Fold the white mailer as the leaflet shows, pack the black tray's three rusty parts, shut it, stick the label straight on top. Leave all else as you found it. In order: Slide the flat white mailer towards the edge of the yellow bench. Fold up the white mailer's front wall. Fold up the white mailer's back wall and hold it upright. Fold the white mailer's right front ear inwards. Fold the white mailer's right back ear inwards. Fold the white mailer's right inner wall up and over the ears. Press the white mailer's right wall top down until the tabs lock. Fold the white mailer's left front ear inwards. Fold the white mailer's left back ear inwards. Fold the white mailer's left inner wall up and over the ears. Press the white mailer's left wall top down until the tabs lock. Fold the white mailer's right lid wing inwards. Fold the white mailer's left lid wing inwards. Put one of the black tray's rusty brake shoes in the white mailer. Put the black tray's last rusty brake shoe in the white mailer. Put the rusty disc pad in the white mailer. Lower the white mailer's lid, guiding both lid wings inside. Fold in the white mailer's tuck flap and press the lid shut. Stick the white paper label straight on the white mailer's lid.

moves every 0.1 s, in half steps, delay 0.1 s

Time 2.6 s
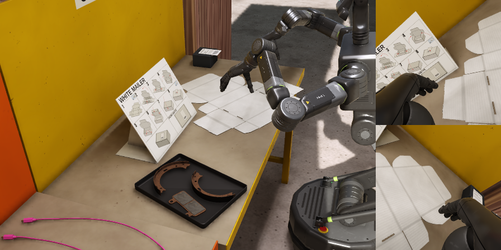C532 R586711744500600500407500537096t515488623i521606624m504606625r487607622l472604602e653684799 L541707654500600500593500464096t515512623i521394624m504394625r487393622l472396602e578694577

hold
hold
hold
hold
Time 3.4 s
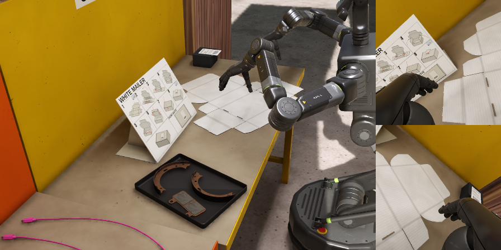C532 R587711745500600500408500538096t515488623i521606624m504606625r487607622l472604602e655684797 L540707655500600500593500462096t515512623i521394624m504394625r487393622l472396602e575694576

R503494499 L504492500
R504480500e500496496 L504480500e497512516
R504464500e502488492 L503464499e498516528
R503462499e504482491 L503462499e501514531
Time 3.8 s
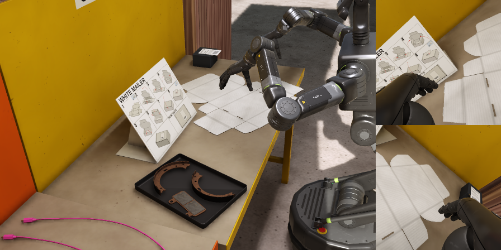C532 R587708745500600500408500538096t515488623i521606624m504606625r487607622l472604602e655684796 L540704655500600500592500462096t515512623i521394624m504394625r487393622l472396602e575695577

R501478498e501488494 L503478499e500516529
R500494500e497502497 L499496502e497524525
Le497518516
hold
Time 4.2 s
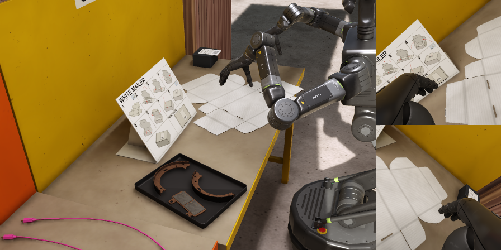C532 R587705745501600500408501538096t515488623i521606624m504606625r487607622l472604602e656681795 L540701655500600500593500462096t515512623i521394624m504394625r487393622l472396602e575699583

hold
hold
R503498499
R502500496498500499500
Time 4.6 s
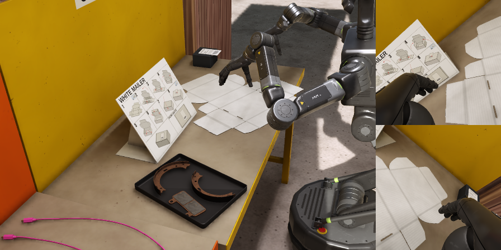C532 R587705745500600500408500538096t515488623i521606624m504606625r487607622l472604602e655682795 L540701655500600500593500462096t515512623i521394624m504394625r487393622l472396602e575699584

R500504491494498499500
R501508483489496499500
R501512474484496497500e505506504
R502516466478496496500e504504502
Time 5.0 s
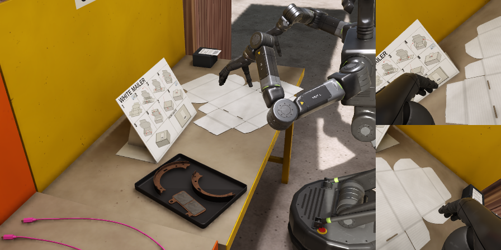C532 R587706742501600495407503536096t515488623i521606624m504606625r487607622l472604602e655683795 L540701655500600500593500462096t515512623i521394624m504394625r487393622l472396602e575699584

R501518459471494496500e505508503
R504520449465494495500e505514503
R505518441459494492500e504516502
R506516434454496490500e504516502
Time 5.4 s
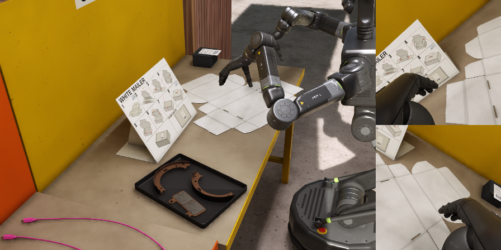C532 R587710732505596474406514531096t515488623i521606624m504606625r487607622l472604602e656684795 L540701655500600500593500462096t515512623i521394624m504394625r487393622l472396602e575699584

R508510429446498488500e506518501
R508504425440502488500e508520502
R508494425434504485500e510522502
R506484424429508483500e510524502 L503498499
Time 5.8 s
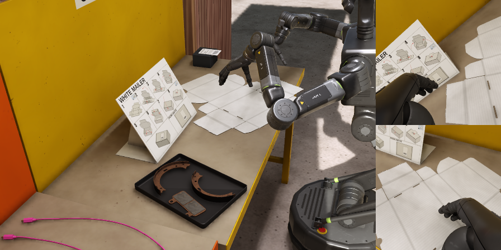C532 R588711716513579441408532522096t515488623i521606624m504606625r487607622l472604602e657688796 L540701655500600500593500462096t515512623i521394624m504394625r487393622l472396602e575699584

R501470430423512480500e512524503
R495460438420518477500e514526504
R487450452418522473500e514528502
R477442468412528471500e515528500
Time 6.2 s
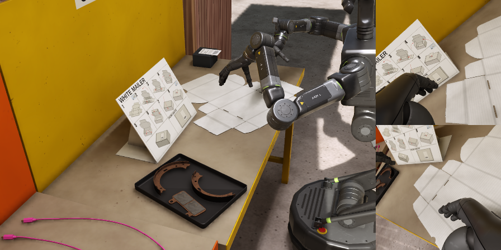C532 R588704702514536408416553508096t515488623i521606624m504606625r487607622l472604602e659692796 L540701655500600500593500462096t515512623i521394624m504394625r487393622l472396602e575699584

R464438488410534465500e515530500
R452436509408540460500e514526502
R440434530405544457500e513522501
R437436546402546450500e511518501
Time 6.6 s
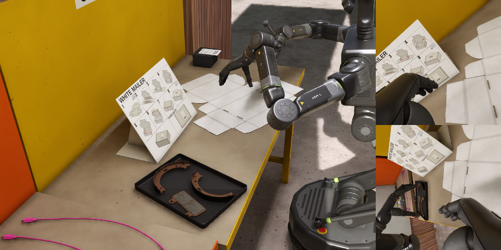C532 R579689700491474404431571487096t515488623i521606624m504606625r487607622l472604602e662698796 L540701655500600500593500462096t515512623i521394624m504394625r487393622l472396602e575699584

R438436558395544445500e507516499
R446440565392538444500
R452452570391532445500
R461466575390526447500e499510497
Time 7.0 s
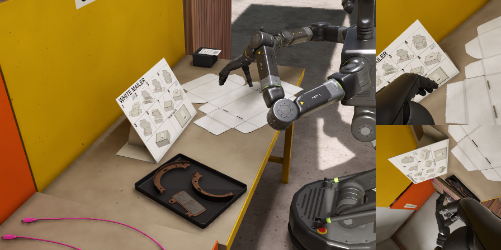C532 R565675714449430451451571450096t515488623i521606624m504606625r487607622l472604602e663701796 L540700655500600500593500462096t515512623i521394624m504394625r487393622l472396602e574699584

R467480577389522449500e497506497
R475494579387522453500e497506497
R482508578386522456500e497508497
R490524575387520463500e497508497
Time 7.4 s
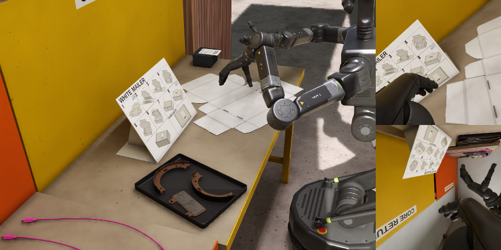C532 R557673732421440516459532415096t515488623i521606624m504606625r487607622l472604602e663702796 L540700655500600500593500462096t515512623i521394624m504394625r487393622l472396602e575699584

R496534571391522470500e496506498
R503542565394522473500e496506498
R510548560394524476500e497506497
R515552553399526480500e497506497
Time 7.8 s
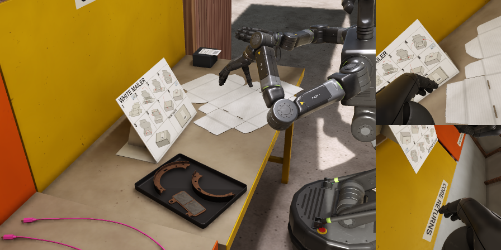C532 R556683748419487557447476419096t515488623i521606624m504606625r487607622l472604602e663703795 L540701655500600500593500462096t515512623i521394624m504394625r487393622l472396602e574699584

R523556546406528485500e495506496
R527558541410532490500e495506497
R531554534417534493500e495504497
R533550528423534495500e495504496
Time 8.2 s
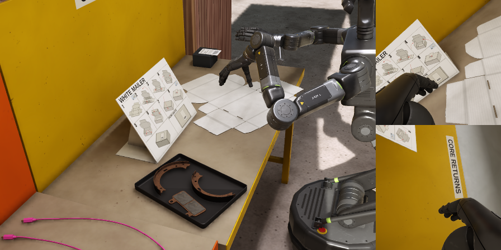C532 R561696757432536564430441460096t515488623i521606624m504606625r487607622l472604602e662704795 L540701655500600500593500462096t515512623i521394624m504394625r487393622l472396602e574699584

R537548526429534496500e497504497
R538544522437534498500e496504498
R537540519445534499500e495504497
R536536517453534501500e495504497
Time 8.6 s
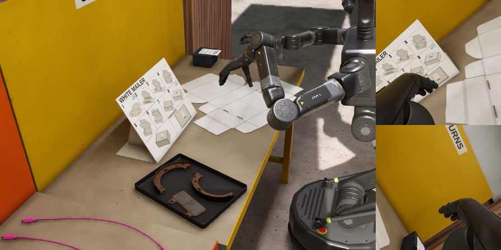C532 R568707762447566553425434508096t515488623i521606624m504606625r487607622l472604602e662705794 L540701655500600500593500462096t515512623i521394624m504394625r487393622l472396602e575699584

R536532512458532500500e495502496
R535528510464530501500e497502497
R531522510471528502500e496502498
R527518508477524503500e496502498
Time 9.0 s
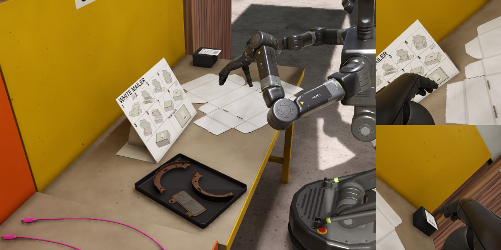C532 R575714764457579543431440541096t515488623i521606624m504606625r487607622l472604602e662706794 L540700655500600500593500462096t515512623i521394624m504394625r487393622l472396602e575699584

R523514506481520502500e498502499
R520510505487516500500e498502499
R516506503489512499500e498502499
R510502502494508499500e497500501
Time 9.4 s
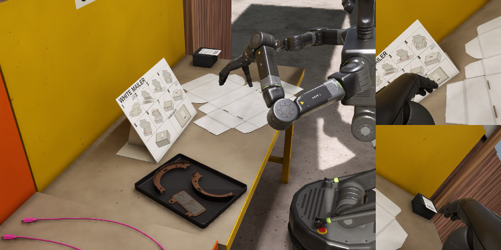C532 R580718765462584539438446557096t515488623i521606624m504606625r487607622l472604602e662706794 L540700655500600500593500462096t515512623i521394624m504394625r487393622l472396602e575699584

R506500501
hold
hold
hold
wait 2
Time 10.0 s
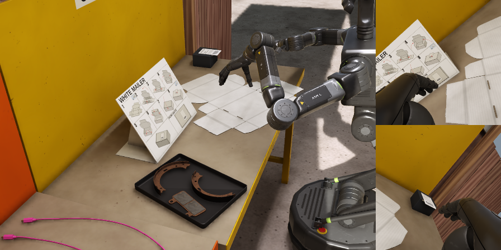C532 R581718765463585538440447560096t515488623i521606624m504606625r487607622l472604602e661706794 L540700655500600500593500462096t515512623i521394624m504394625r487393622l472396602e575699584

R503496499
hold
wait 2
R505548503499500502500 L478518523508520506500
R508596506499502502500 L456538548518538513500
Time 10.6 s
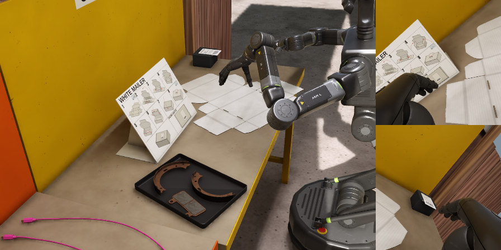C532 R581718765462585538440447560096t515488623i521606624m504606625r487607622l472604602e661706794 L540701655500600500592500461096t515512623i521394624m504394625r487393622l472396602e575699584

R510620507e534546494 L441550561521548516500
R505604503e523536493 L439548562523550517500
R504578500 L439548562525550518500
R503550499 L439550560525550518500
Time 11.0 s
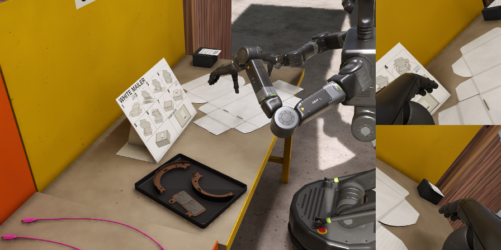C532 R582741766463585538441447560096t515488623i521606624m504606625r487607622l472604602e667714793 L528710668493598516574516434096t515512623i521394624m504394625r487393622l472396602e577707584

R503520499 L439548560524550520500
R503508499498500499500 L439550562525550518500
L436552563525550518500
L437550561523548517500
